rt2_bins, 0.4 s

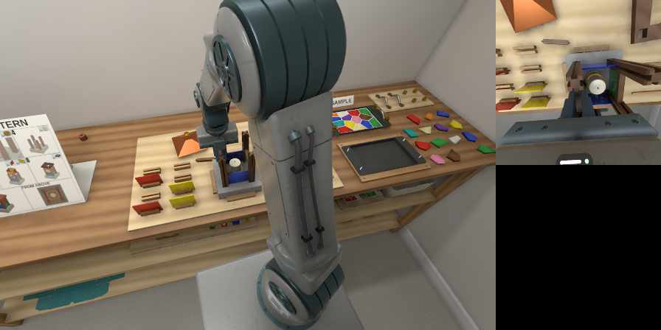R 459 79 145, -1 0 -100, -6 -100 0, 11. Camera -4 128 682, 59 -18 -78, -29 -96 0

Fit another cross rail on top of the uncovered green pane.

0 128 128 113 128 128 128 255
